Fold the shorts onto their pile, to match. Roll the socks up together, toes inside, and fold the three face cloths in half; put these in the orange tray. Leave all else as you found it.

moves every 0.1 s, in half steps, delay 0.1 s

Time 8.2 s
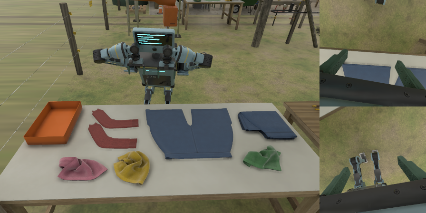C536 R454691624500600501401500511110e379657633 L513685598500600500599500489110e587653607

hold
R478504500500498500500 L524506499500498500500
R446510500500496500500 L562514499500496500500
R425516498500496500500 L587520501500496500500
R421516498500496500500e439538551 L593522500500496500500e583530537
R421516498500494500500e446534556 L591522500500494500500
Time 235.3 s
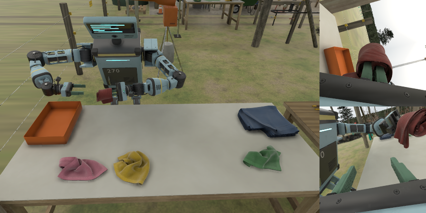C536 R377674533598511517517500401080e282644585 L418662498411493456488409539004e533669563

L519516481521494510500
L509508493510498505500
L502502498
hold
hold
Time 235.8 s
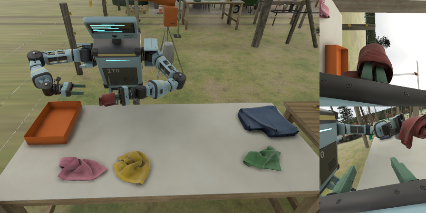C536 R377674533598511517517500401080e282644585 L422665493413493451495403522004e533672564

hold
hold
hold
hold
hold
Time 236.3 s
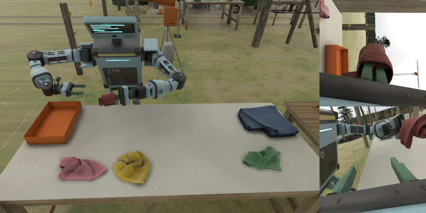C536 R377674533598511517517500401080e282644585 L422665493413493451495403523004e534672564

hold
R500494496512508497500
R501490492527514492503
R499490490533518490500
R501490490533518492500
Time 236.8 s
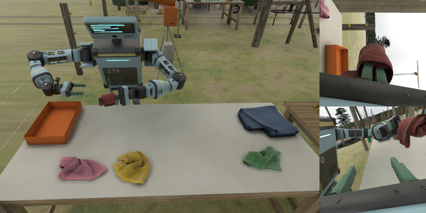C536 R377673532599507512511509401082e282644586 L422665493413493451495403523004e534672564

R501490490531518492500
R501490490531518492503
R499490490533520492500
R499492490533520492500
R499492490531518492500
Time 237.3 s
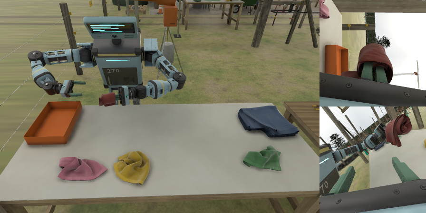C536 R377670529600498495496539408086e280646591 L422665493413493451495403523004e534672564

R499492490531518490503
R501492490531518490500
R499492490531518492500
R499492490531518492500
R499492490533518492503
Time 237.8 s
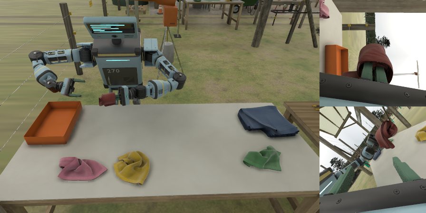C536 R377668526596495474484567428089e278648598 L422665493413493451495403523004e534672564

R499494490533518492500
R497494490531518492500
R497494490531520492500
R499494490531520492503
R499494492531518492500
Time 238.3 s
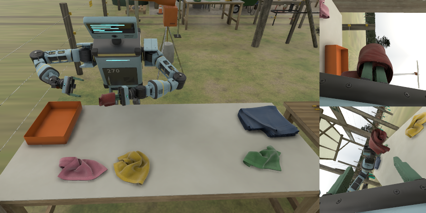C536 R377666523590498456479587455095e276650603 L422665493413493451495403523004e534672564

R499494492531518492500
R497494490531518492500
R497496490529516492500
R498496496518510495500
R500498500506504498500
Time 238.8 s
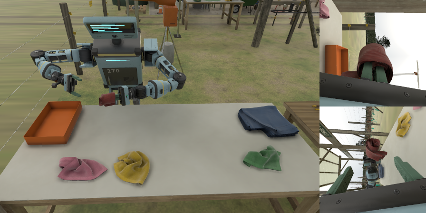C536 R376665520582506443481597483095e276650605 L422665493413493451495403523004e534672564

R500500500
hold
hold
hold
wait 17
R502500500
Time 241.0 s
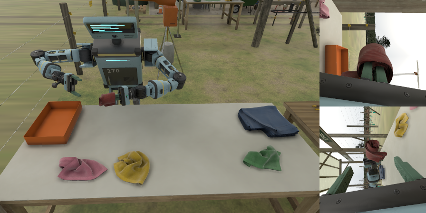C536 R376665520581507442481597485095e276650605 L422665493413493451495403523004e534672564

hold
hold
hold
hold
R500500500500500502500
R500500498504502500503
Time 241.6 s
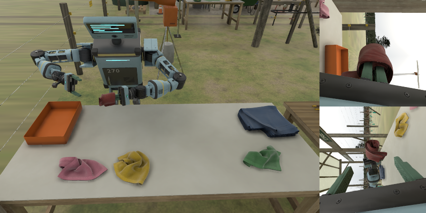C536 R376665520581507442481597485095e276650605 L422665493413493451495403523004e534672564

R500498494516508495500e500498498
R500496494525514494500e500498500
R498496494533520492500e500496498
R497492488535526490500e500494494
R507492484527524492500e506494478
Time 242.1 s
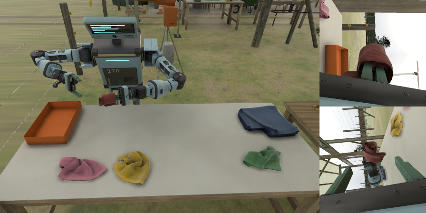C536 R376665519576515437483598503098e276649604 L422665493413493451495403523004e534672564

R523494486510514497503e509544465 Le502500500
R533498486502510500500e531664458
R539498483502512500500e568756445
R548500473504518496500
R555500458509532493500
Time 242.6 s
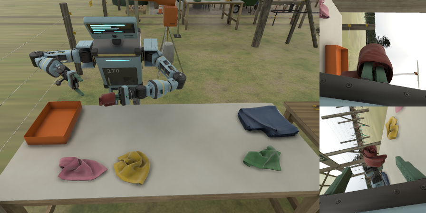C536 R382663518573520434482598510101e278649596 L422665494413493451495403523004e534672564

R558500444513544489500
R557498432517556485500
R554500424521564485500
R557502426523562488500
R566502441521552491500
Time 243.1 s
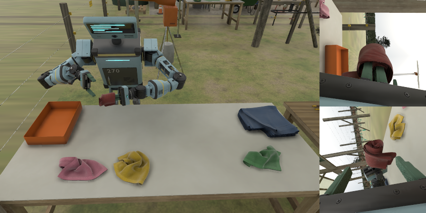C536 R402661512565521427480597510101e300684571 L422665493413493451495403523004e534672564

R553500466512534495500
hold
hold
L496500500502500500500
hold
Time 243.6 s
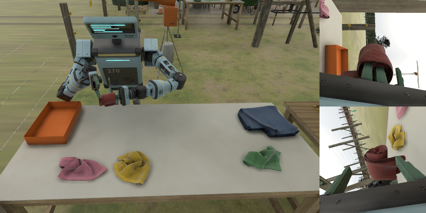C536 R411661504547526416487597523101e329699559 L422665493413493451495403523004e534672564

hold
hold
R502498500
hold
hold
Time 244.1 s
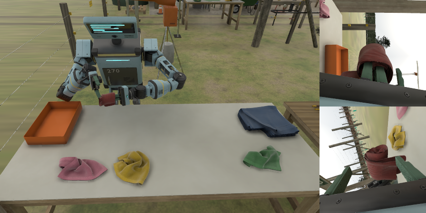C536 R411661504547526416487597522101e329699559 L422665493413493451495403522004e533672564

hold
hold
hold
hold
hold
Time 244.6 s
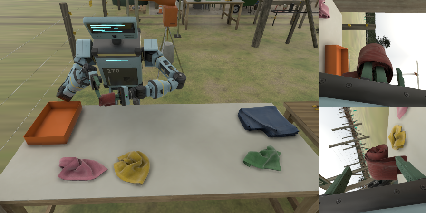C536 R411661504547526416487597522101e329699559 L422665493413493451495403522004e533672564

hold
hold
hold
R510504499500490500500
R522508500500480500500
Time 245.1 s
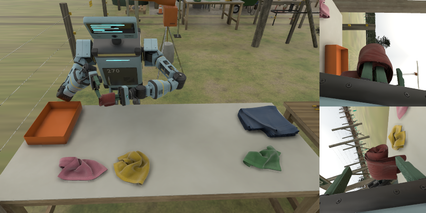C536 R411661504547526416487597522101e329699559 L422665493413493451495403522004e533672564

R524510500500478500500
R524510498500478500500
R525510488500486500500
R526510476
R526510470
